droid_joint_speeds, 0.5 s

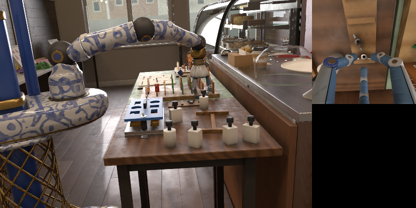R joints -151 -74 -125 58 -56 72 -9, 668 -68 48, 0 0 -100, 89 45 0, 35, tips 0 -26 146, 22 13 147, -22 12 147. Torso joints 549. Base. Camera -132 -1203 411, 42 86 -27, 89 -46 -7

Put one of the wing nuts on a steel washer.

[-0.01, -0.06, -0.03, -0.01, -0.03, -0.05, 0.03, 0.83, 0.000, 0.012, 0.000, -0.011, -0.007, 0.000, 0.012, -0.006, 0.000, 0.000, 0.000, 0.000, 0.000]
